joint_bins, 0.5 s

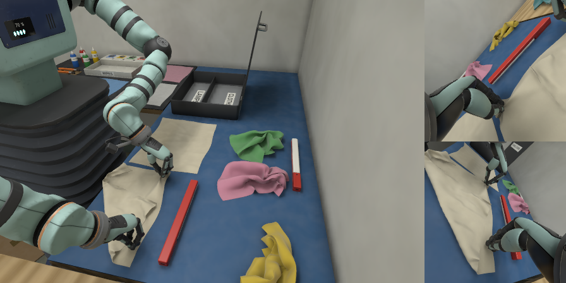R joints 70 61 -124 93 56 9 15, 402 -266 20, 0 0 -100, 54 84 0, 0, tips 12 41 104, 20 41 105, 3 42 105. L joints 54 13 -90 89 42 -97 133, 386 -42 28, 3 0 -100, -100 -3 -3, 0, tips 12 -33 104, 18 -39 105, 6 -38 105. Torso joints 355. Base. Camera 662 -528 527, -21 79 -58, 97 25 0

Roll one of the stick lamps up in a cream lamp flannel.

124 129 131 128 127 130 125 15 127 114 130 129 139 130 128 137 129 128 128 128 128 128 128 128 0 128 128 128 128 128 128 128 128 128 128 128 128 128
